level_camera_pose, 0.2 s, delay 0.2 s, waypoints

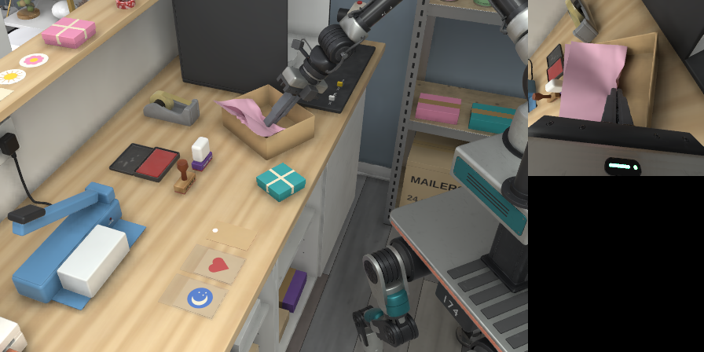R -3 877 1263, -59 81 -1, 69 51 51, 2. Camera 1772, -2 65 76, 100 2 0
R499719566441581499569551551002

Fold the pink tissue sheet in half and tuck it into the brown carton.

R505722570465592517579520558004
